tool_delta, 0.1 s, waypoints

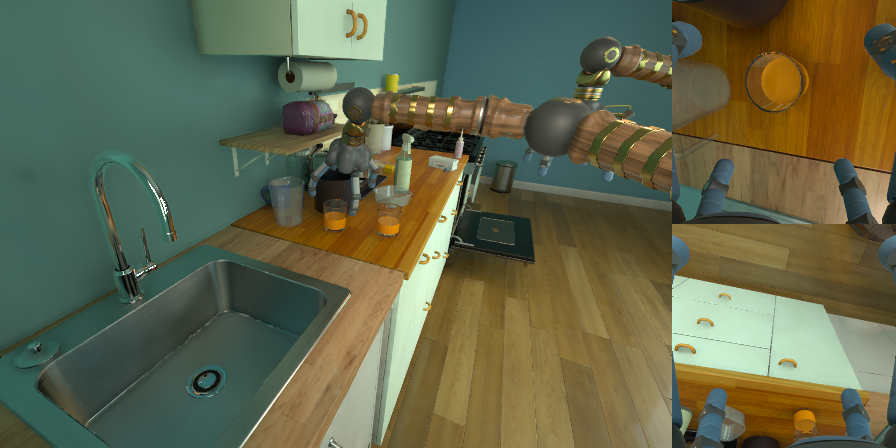R 664 246 919, 0 100 0, -86 0 -51, 195, tips 0 -110 179, 109 0 179, 0 109 179, -109 0 179. L 28 336 953, -11 90 43, 95 -4 32, 174, tips 0 98 179, 99 0 179, 0 -96 179, -96 0 180. Camera 501, 1 44 90, 100 -2 0

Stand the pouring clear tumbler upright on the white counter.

R500501500500500500500 L493504487500498500519t500512499i510500499m500488499r488500499
